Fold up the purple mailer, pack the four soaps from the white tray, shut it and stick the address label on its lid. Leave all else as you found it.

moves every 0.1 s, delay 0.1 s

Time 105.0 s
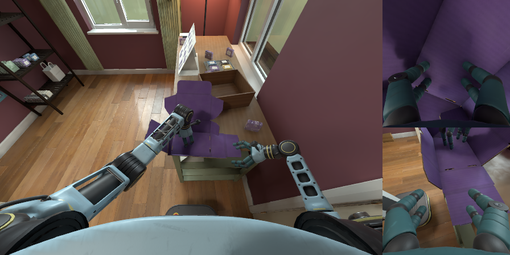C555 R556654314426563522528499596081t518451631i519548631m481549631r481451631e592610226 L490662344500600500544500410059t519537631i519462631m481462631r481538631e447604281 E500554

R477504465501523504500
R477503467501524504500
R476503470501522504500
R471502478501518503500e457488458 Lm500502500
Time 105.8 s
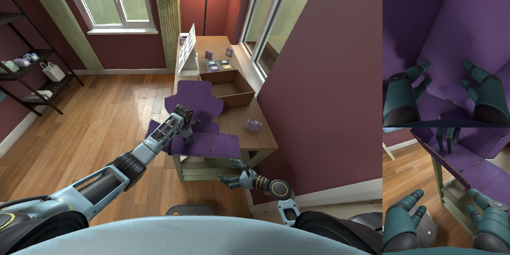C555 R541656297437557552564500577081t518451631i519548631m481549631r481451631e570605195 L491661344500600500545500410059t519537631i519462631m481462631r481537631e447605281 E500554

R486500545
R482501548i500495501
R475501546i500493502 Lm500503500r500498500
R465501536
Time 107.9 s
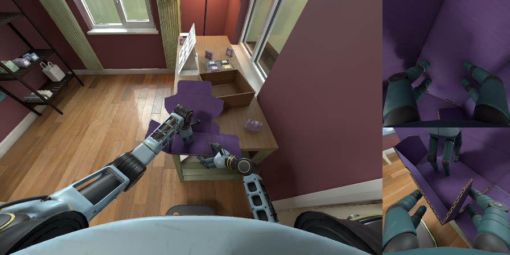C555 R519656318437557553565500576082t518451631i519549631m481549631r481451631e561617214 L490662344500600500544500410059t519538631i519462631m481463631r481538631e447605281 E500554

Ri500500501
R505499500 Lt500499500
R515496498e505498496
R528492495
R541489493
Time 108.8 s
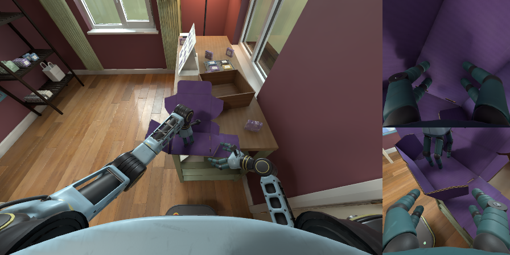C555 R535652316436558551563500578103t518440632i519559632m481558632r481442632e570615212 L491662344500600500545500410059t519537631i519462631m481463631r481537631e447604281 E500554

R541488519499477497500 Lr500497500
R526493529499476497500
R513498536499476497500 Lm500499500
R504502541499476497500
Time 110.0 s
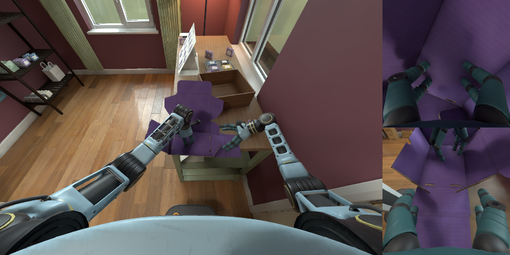C555 R543653340422563500501500600112t518434631i519566631m481567631r481434631e583609264 L490662343500600500545500410059t519538631i519463631m481464631r481538631e447605281 E500554

R441505500
R441503500500500501500
R446501500 Lm500497501
R455501500500500501500m500499500
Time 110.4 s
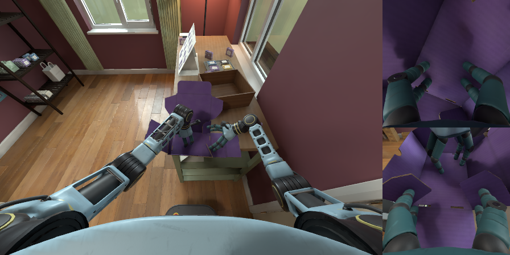C555 R525655341422562500500500600112t518433631i519567631m481567631r481434631e575611265 L490662343500600500545500411058t519537631i519462631m481462631r481537631e447605281 E500554

R476500500 Li500503501
R501499500m500499500
R526498500
R546496500 Lt500500501
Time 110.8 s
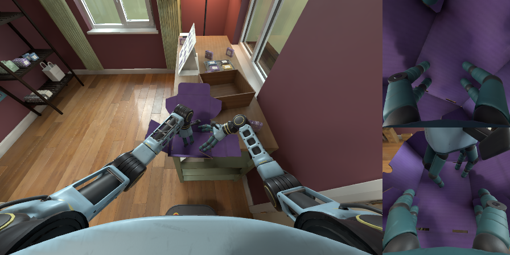C555 R515655341421562500500500600112t518434631i519566631m481566631r481434631e571612266 L491662343500600500545500411058t519537631i519462631m481463631r481537631e447605281 E500554

R557494500500500499500m500501500 Lr500498500
R561491500500500498500 Lt500501500
R552484501
R537474502498500499500
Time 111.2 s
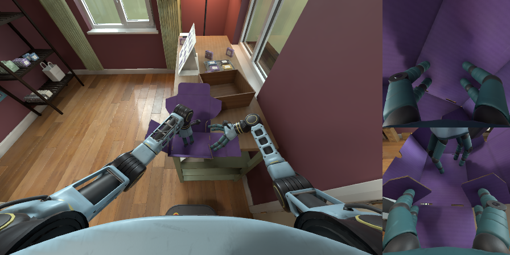C555 R531653340422562500501500600112t518434631i519566631m481566631r481434631e579611265 L490662343500600500545500411058t518537631i519463631m481463631r481537631e447605281 E500554

R517468507495500501500
R496469513490500503500 Li500502500
R484474516488500505500 Lr500499501
R480482515488500505500
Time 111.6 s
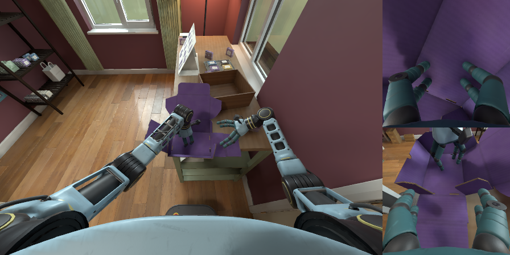C555 R540644342421562498501505600112t518434631i519566631m481566631r481434631e583608267 L490662344500600501545501411058t518537631i519463631m481463631r481536631e447605281 E500554

R485488511492500504500 Lr500500501
R491494506 Lm500497500
R496497503498500501500 L498509498
R498499501
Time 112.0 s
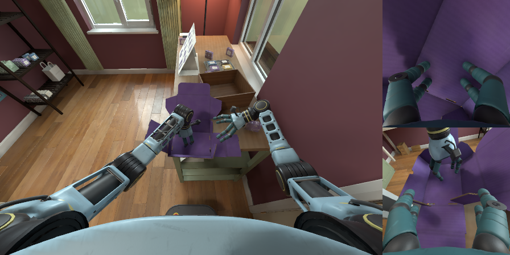C555 R535639346418557491500515599112t518434631i519566631m481566631r481434631e579605274 L490662343500600500545500411058t518537631i519463631m481463631r481537631e447604280 E500554

Lt501501501
Lm500497500
Lr500500501
hold
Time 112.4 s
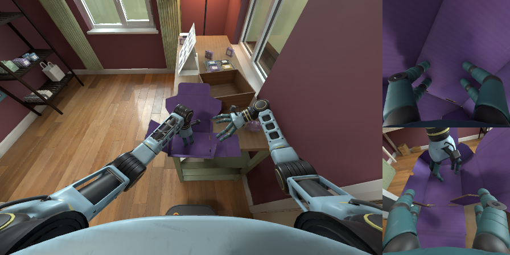C555 R535639346418557491500516599112t518434631i519566631m481566631r481434631e579604275 L490662343500600500545500411058t519537631i519463631m481462631r481537631e447605280 E500554

Lr500501500
R500500499
Li500501500
hold
hold
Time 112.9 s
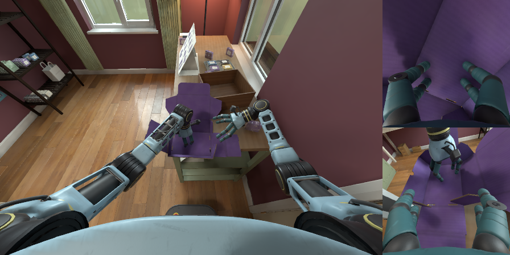C555 R535639346418557491500516599112t518434631i519566631m481566631r481434631e579605274 L490662343500600500544500410058t519537631i519463631m481462631r481537631e447605280 E500554

Lt500501500m500499500
Rt500495498i500505498m500505498r500495498
Rt500486493i500514493m500514493r500485493
Rt500477486i500523486m500523486r500477486
Rt500477484i500523484m500524484r500476484 Lr500501501
Rt500485488i500517487m500517487r500483487
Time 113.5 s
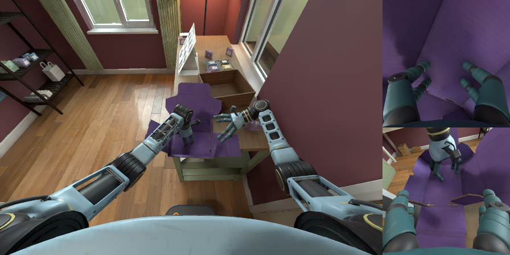C555 R535639346418557491500516599112t518421625i519578625m481578626r481422626e579605274 L490662343500600500545500410058t519538631i519463631m481462631r481537631e447605280 E500554

Li500500501m500500501
hold
hold
R492507499499503499500
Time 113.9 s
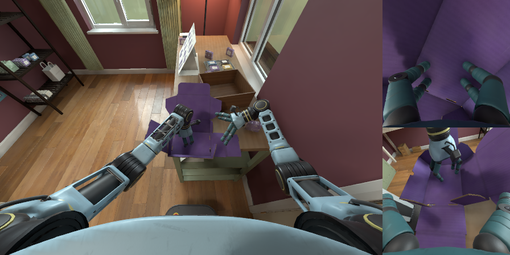C555 R535639346418557491500516599112t518406613i519594613m481594613r481406613e579605274 L490662343500600500545500410058t519538631i519463631m481462631r481537631e447604280 E500554

R484514499498505499500 Lr500502500
R480522498497505499500
R480524498498504500500 Lt500500501
R482521493497502500500
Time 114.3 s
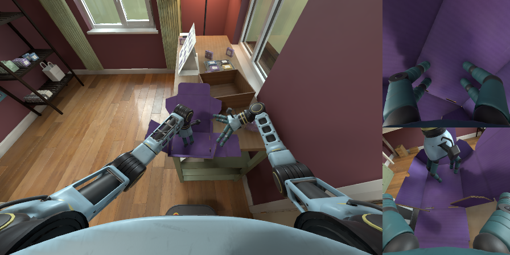C555 R531644345418557493505518598112t518406613i519594613m481594613r481406613e577606273 L490662343500600500545500410058t519538631i519463631m481462631r481537631e447605280 E500554

R484514488i500499501m500499500r500501500 Li500499500m500501500
R488506482499501501500t500501501
R491501477502501501500t500500499i500501500m500500499r500500499
R495501477504501501500m500501499r500499499
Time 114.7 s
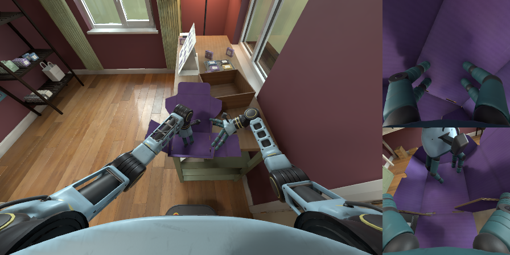C555 R526648343418557494506520598112t518406613i519594613m481594614r481406613e575609270 L490662343500600500545500410058t519538631i519463631m481462631r481538631e447605280 E500554

R497503480506500500500t500499499 Lt499500500
R499507488509500500500i500496503
R499511494512499500500i500495505
R499512499511500500500 Lm500502500
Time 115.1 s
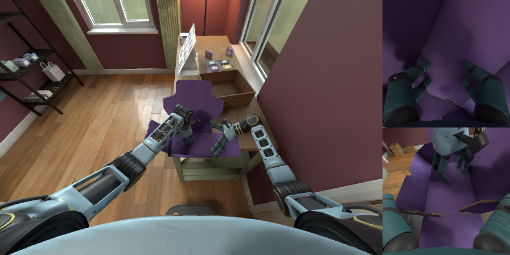C555 R525648337418557500507510599112t518407614i519597611m481594613r481406613e577613262 L490662343500600500545500411058t518537631i519463631m481462631r481538631e447605281 E500554

R499510500509500499500i500496503
Li500499500
R501503500t500501501m500499501r500501501
R502501500 Lm500503500
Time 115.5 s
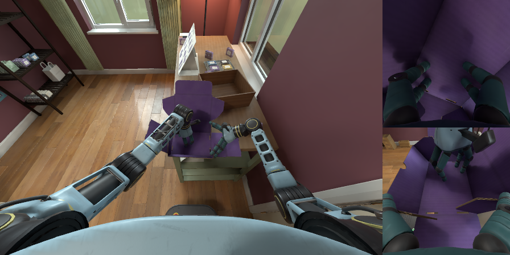C555 R525651337418557506507499600112t518406613i519593614m481594613r481406613e577614258 L490662344500600500545500411058t518538631i519463631m481462631r481538631e447605281 E500554

R502500500t500505504i500496503m500495504r500505504 Lr500500501
R502500500t500503503i500495504 Lt500500501i500498501
R502500500t500505504i500490507m500491507r500509507 Lt500500501
R502499500t500508506i500485510m500487509r500513509 Lt500500501
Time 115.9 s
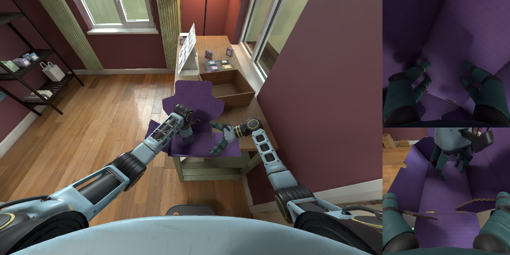C555 R526650337418557506507499600112t518409616i519591616m481590616r481410616e578614258 L490662344500600500545500411058t518537631i519463631m481462631r481538631e447604281 E500554

R502499500 Lt500500499
R502499500t500507504i500486509m500490506r500511507 Lt500500499
R502500500t500506503i500487507m500491504r500510505
Rt500508504i500485507m500489505r500512506
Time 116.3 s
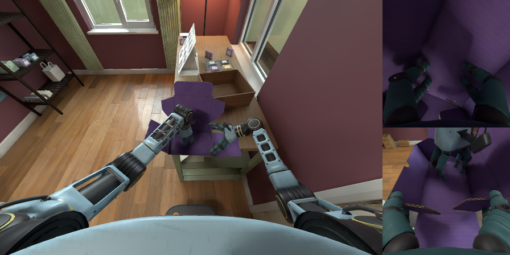C555 R526649337418557506507499600112t518418622i519581623m481578625r481420624e578614258 L490662344500600500545500411058t518537631i519462631m481463631r481537631e447604281 E500554

R501500501t500512505i500481508m500486505r500516506
R501500501498500500500t500511505i500486506m500489504r500514506
R501500501t500508504i500488505m500492503r500512505
R501500501t500506503i500492503m500494503r500510504
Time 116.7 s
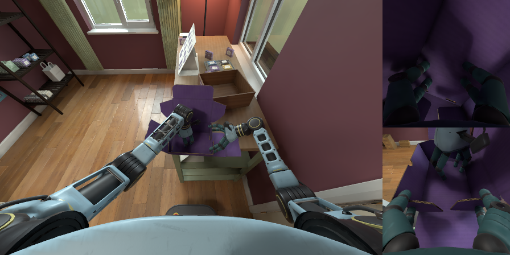C555 R527649337418557505506500600112t519431628i519566629m481565630r481431628e578614258 L490662344500600500545500411058t518537631i519462631m481464631r481537631e447604281 E500554

Rt500502501i500498501m500499501r500505502 Lm500500501
Rt500499500i500502500m500502500r500501501
Rt500497499i500504499m500504499r500499500 Li500499500m500499500
Rm500504499r500499500 Lm500499500
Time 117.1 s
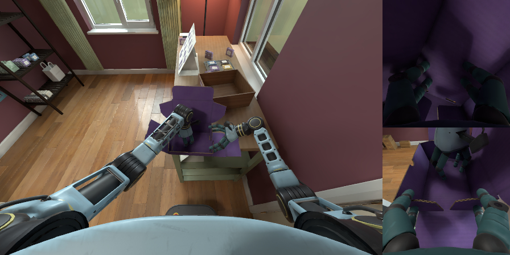C555 R527649337418557505506500600112t519433630i519564631m481564631r481434630e578613258 L490662344499600500545500411058t518537631i519462631m481464631r481537631e447604281 E500554

Ri500503499m500504498r500498499
Rt500498500i500503499m500504498r500498499
Lm500498500
Rr500498500
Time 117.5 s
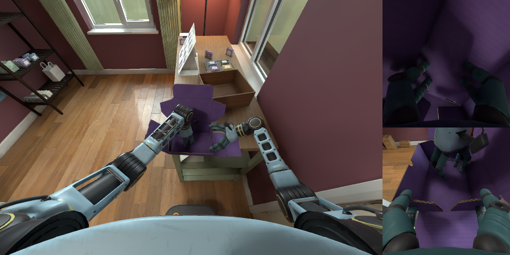C555 R527649337418557505506500600112t519430629i519570629m481568629r481431629e578613258 L490662343499600500545500411059t518537631i519462631m481464631r481537631e447604281 E500554

Rt500504502i500497502m500497502r500502502
R499501501t500505502m500498501 Lt500500501
Ri500495503m500498502r500504502
Rt500503501i500495502m500498501r500506502 Lm500497501
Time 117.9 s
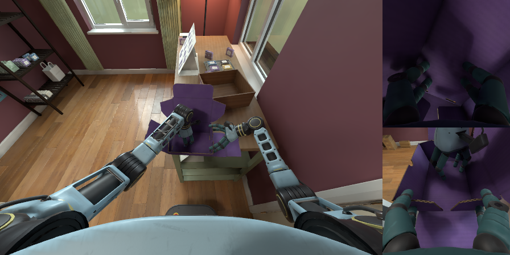C555 R527649337418557505506500600112t519433630i519570629m481567630r481432630e578613259 L490662343500600500545500411059t519537631i519462631m481464631r481537631e447604281 E500554

Rt500508503i500487505m500489504r500513504 Li500500501r500501500
Rt500511504i500483506m500485505r500517505 Lt500501500
Rt500511503i500483505m500485504r500518504
R498502501t500509501i500485503m500485503r500518503
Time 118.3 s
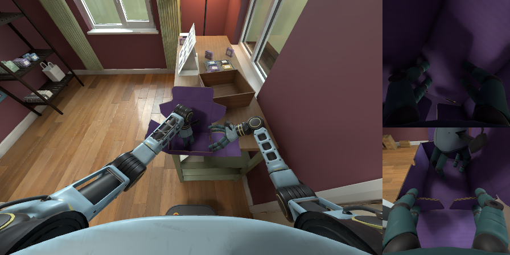C555 R528649337418557505506500600101t519442634i519559634m481559633r481439633e578613259 L490662344500600500545500411058t518537631i519462631m481464631r481537631e447604281 E500554

Ri500489501m500488502r500516502 Lm500496500
R497503501t499504500i500491501m500489502r500514501
Rt499504500i500491500m500489501r500511500
R497503500i500492500m500489501r500509500
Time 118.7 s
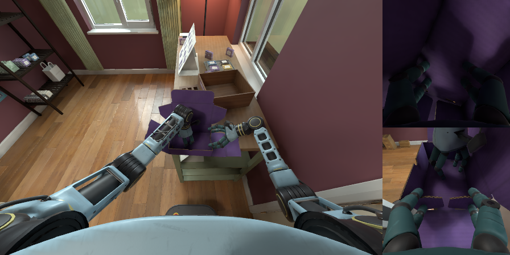C555 R528649338418557506507500600084t519449634i519549635m481553635r481453635e578613259 L490662343500600501545501411058t518537631i519462631m481462631r481537631e447605281 E500554

R497504500t500504499i500492499m500488500 Lm500499500
Rt500504499i500492499m500488500r500506499 Li500501500m500502500r500502501
Rt500504499i500492499m500488500r500506499 Lt500502501
Rt500505499i500490499m500486499r500507498
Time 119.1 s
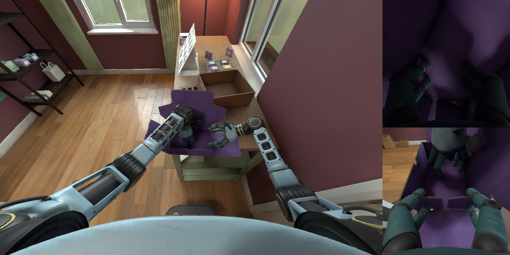C555 R527649338418558506507500600076t519453633i519546634m481550634r481460634e578613259 L490662343500600501545501411058t518537631i519462632m481461631r481537631e447605280 E500554

Rt500506499i500489499m500485499r500506498
Rt500507499i500488498m500484499r500507498
Rt500502499i500493498m500490499r500499499 Li500501499
Rt500497500i500498499m500497500r500494500
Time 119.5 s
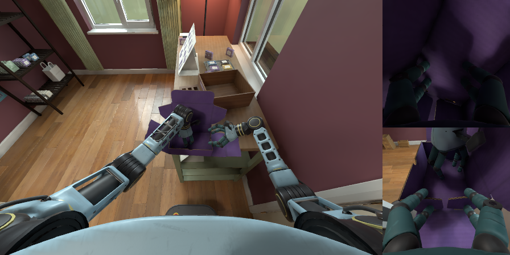C555 R527649338418557506507500600065t519460632i519541633m481542632r481467632e578613259 L490662343500600501545501411058t518537631i519462632m481462631r481537631e447605280 E500554

Rt500494499i500502499m500501499r500490500
Rt499495500i500503500m500503500r500490500
Rt499496500i500504500m500504500r500491500 Lt500503500
R499502499500499500500t499496500i500503500m500504500r500492500 Li500498500r500502501
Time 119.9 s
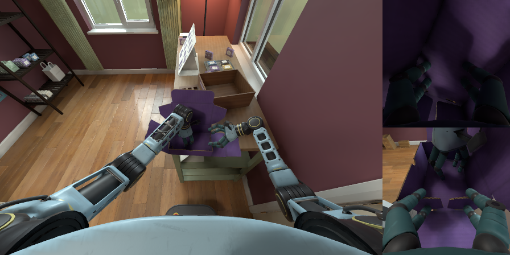C555 R527649338418557506507500600074t519455632i519544632m481543632r481461632e578613259 L490662343500600500545500411056t518537631i519464631m481462631r481537631e447605281 E500554

Ri500503500m500504500r500492500
Rm500505500 Li500497500
hold
Ri500502499r500494499 Li500496500
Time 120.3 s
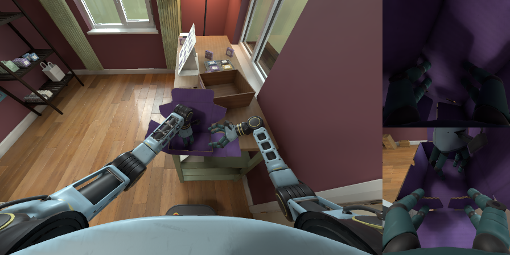C555 R527649338418558505507500600080t519452632i519548632m481545632r481457632e578613259 L490662344500600500545500411057t519538631i519465631m481463631r481538631e447604281 E500554

Rt499498499r500494499 L498508498t500506500i500492500m500496500r500505500
Rm500505499 L498498498r500506500
Rt499499500r500495500 L497486498t500502500i500499500m500500501r500501500
L496465499t500492500i500510500m500509500r500491500
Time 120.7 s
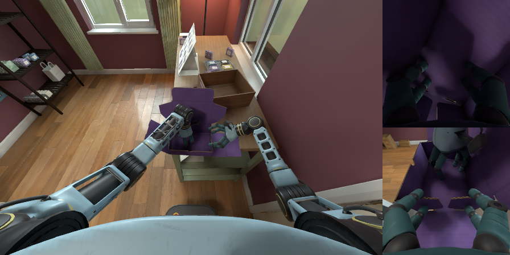C555 R527649338418558505506500600083t519451631i519549631m481545632r481455631e578613259 L490661343499600499545500411067t519542631i519459631m481461631r481540631e447604280 E500554

L493447499t500482498i500525497m500523496r500476496
L488438500501500498500t500474495i500537491m500535490r500464490
L481438501502501495500t500503500i500496500m500494500r500505500
L467448502505501490500
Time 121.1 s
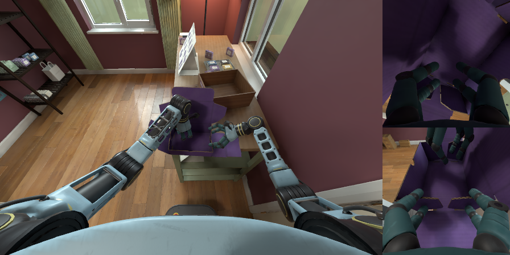C555 R527649337418558505506500600083t519451631i519550631m481546631r481454632e578613258 L488645343501600501545500411020t519521628i519485627m481485627r481515627e445604281 E500554

L455461503507501484500
L445473504509500480500e452513479
L440479505510500478500
L439481505511501478500
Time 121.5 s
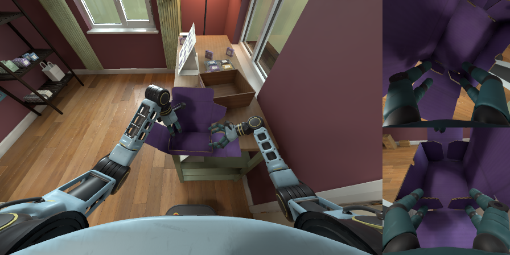C555 R527649337418558505506500600083t519451631i519550631m481546631r481454632e578613258 L475633344518598508544500410054t519536631i519465630m481465631r481536631e434607278 E500554

L439482505511501477500
L440482505511501477500
L441484505511500477500
L444490506510499477500
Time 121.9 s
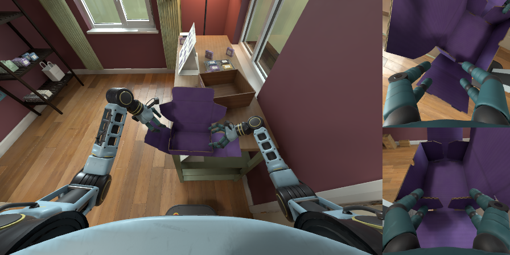C555 R527649337418558505506500600083t519451631i519550631m481546631r481454632e579613258 L459627346540590518543499410055t519536631i519464630m481464631r481536631e421610269 E500554

L448497506509498477500
L454507506507496477500
L459516505506495477500
L462522505505494476500
